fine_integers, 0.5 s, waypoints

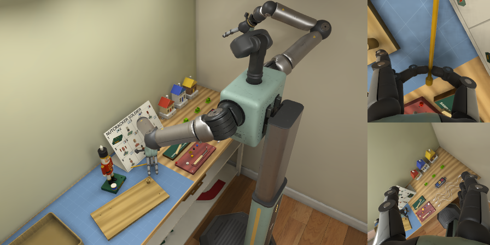R 401 -483 629, 63 -11 -77, -58 -73 -36, 126, tips 0 -75 145, 23 74 147, 0 74 147, -23 74 147. L 559 195 34, -3 12 -99, 74 -67 -11, 3, tips 0 14 128, 23 -88 141, 0 -7 130, -23 -82 143. Base. Camera -367 1024 1366, 48 -60 -64, -80 -60 -4
40084,-48293,62944,-26110,10813,-10000,12610,0,-7531,14509,2303,7364,14673,0,7364,14673,-2303,7364,14674,55934,19463,3362,-27588,-12156,-316,311,0,1386,12798,2303,-8817,14054,0,-695,13047,-2303,-8215,14307,0,0,0

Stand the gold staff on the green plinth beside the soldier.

40122,-48325,62919,-26108,10810,-10009,12610,0,-7528,14510,2303,7360,14675,0,7360,14675,-2303,7360,14675,56169,19824,7433,-27686,-13210,-386,0,0,1127,12688,2303,-9136,13820,0,-297,12862,-2303,-8176,14327,-6,4,0
